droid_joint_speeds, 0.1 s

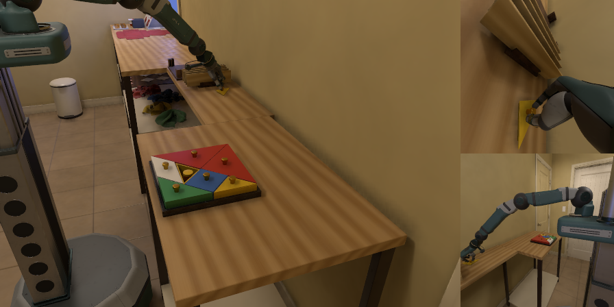R joints -24 87 46 5 -40, 750 292 30, 31 -28 -91, 58 81 -5, 6, tips 15 31 124, 16 61 126, 6 44 74. Torso joints 848. Base. Camera 254 -1203 532, 30 82 -48, 94 -34 -1

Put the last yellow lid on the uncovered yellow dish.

[0.00, 0.00, -0.01, 0.01, 0.00, 1.00, 0.005, 0.027, -0.010, 0.001, -0.023, -0.011, 0.000, 0.000, -0.010, 0.000, 0.000, 0.000, 0.00]
